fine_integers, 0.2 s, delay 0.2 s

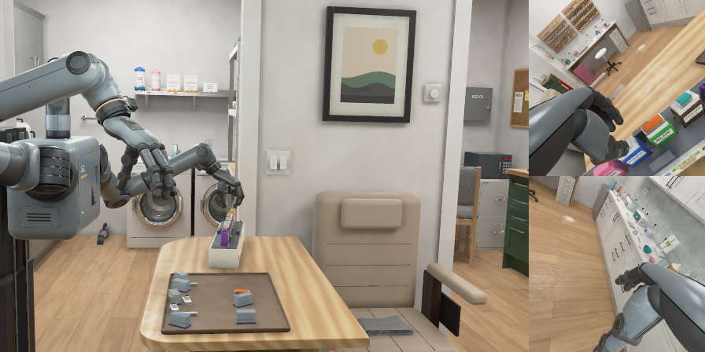R 349 -452 1261, 0 1 -100, 83 -56 0, 96, tips 17 -13 122, 29 106 123, 6 107 125, -18 107 121. L 501 581 1042, 4 1 -100, -99 12 -4, 25, tips 15 -25 124, 25 -68 124, 6 -66 124, -13 -42 58. Base. Camera 520 -1507 1424, 5 99 -13, 100 -5 3
34866,-45222,126099,-27653,-14787,-73,9600,1685,-1272,12193,2906,10598,12349,560,10701,12461,-1797,10680,12108,50150,58135,104225,-20519,23242,-332,2528,1547,-2539,12367,2544,-6788,12404,560,-6646,12446,-1342,-4182,5844,0,0,0

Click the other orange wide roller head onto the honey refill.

34884,-45315,126044,-27643,-14784,-78,9600,1682,-1267,12194,2905,10594,12350,560,10698,12462,-1797,10676,12109,50996,46912,104889,-18649,24909,-398,3472,1599,-2148,12351,2622,-7160,12499,560,-7194,12425,-1329,-4042,6597,-15,2,-2
